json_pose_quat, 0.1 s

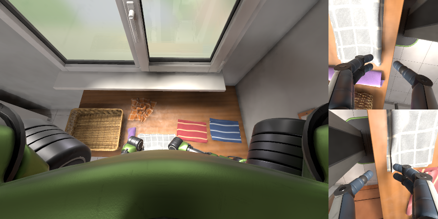R 102 -71 63, 8 -1 -100, 100 -1 8, 44, tips 0 -31 146, 12 30 147, -12 30 147. L 113 174 63, 8 0 -100, -100 0 -8, 44, tips 0 31 146, 12 -30 147, -12 -30 147. Base. Head 0 69. Camera 86 0 1054, 36 0 -93, 0 -100 0
{"right": {"position": [0.102, -0.071, 0.063], "rotation": [0.032, 0.709, 0.704, 0.027], "gripper": 0.044, "thumb": [0.000, -0.031, 0.146], "index": [0.012, 0.030, 0.147], "middle": [-0.012, 0.030, 0.147]}, "left": {"position": [0.113, 0.174, 0.063], "rotation": [0.029, -0.707, 0.706, -0.028], "gripper": 0.044, "thumb": [0.000, 0.031, 0.146], "index": [0.012, -0.030, 0.147], "middle": [-0.012, -0.030, 0.147]}, "base": [0.000, 0.000, 0.000], "head": [-0.001, 1.200]}

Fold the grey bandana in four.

{"right": {"position": [0.108, -0.070, 0.064], "rotation": [0.029, 0.727, 0.685, 0.030], "thumb": [0.000, -0.032, 0.145]}, "left": {"position": [0.114, 0.172, 0.063], "rotation": [0.028, -0.689, 0.724, -0.029]}}
